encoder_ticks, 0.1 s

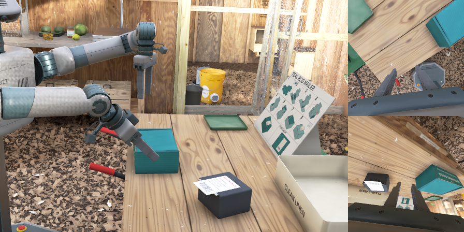R joints 108 43 -106 92 -68 44 -5, 745 -139 987, 38 56 -73, -76 64 10, 36. L joints 106 60 -81 115 -73 106 -122, 502 338 1011, 0 -1 -100, 0 -100 1, 64. Torso joints 580. Base. Camera 1197 -1180 1510, -33 88 -33, 93 36 5
3280,2538,845,3098,1273,2551,1997,36,3251,2731,1124,3356,1220,3256,662,64,580,0,0,2048

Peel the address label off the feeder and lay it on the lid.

3243,2549,877,3076,1262,2536,1840,36,3252,2731,1124,3356,1220,3256,662,64,580,0,0,2048
